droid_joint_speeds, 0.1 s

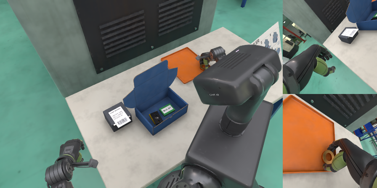R joints -14 36 49 87 27 -67 9, 277 -696 19, -3 -4 -100, 64 -77 1, 52, tips 15 11 124, 24 77 125, 6 78 126, -10 40 66, -22 39 59. L joints 51 61 -48 106 86 -55 -16, 498 218 183, 12 -13 -98, -63 75 -18, 32, tips 15 -23 124, 21 -70 125, 4 -70 125, -12 -71 122, -27 -73 109. Torso joints 443. Base. Camera 58 364 989, 37 -52 -77, -85 -52 -6

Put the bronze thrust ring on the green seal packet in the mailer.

[-0.01, 0.01, 0.02, 0.03, 0.01, -0.03, 0.00, 0.62, 0.005, 0.069, -0.005, 0.000, 0.000, 0.000, -0.007, -0.035, -0.009, 0.000, 0.000, 0.000, 0.008, 0.000, -0.010, 0.00, 0.00, 0.00, 0.00, 0.00, 0.00, 0.00, 0.66, 0.000, 0.000, 0.000, 0.000, 0.000, 0.000, 0.000, 0.000, 0.000, 0.000, 0.000, 0.000, 0.000, 0.000, 0.000, 0.001, 0.000, 0.000, 0.00]
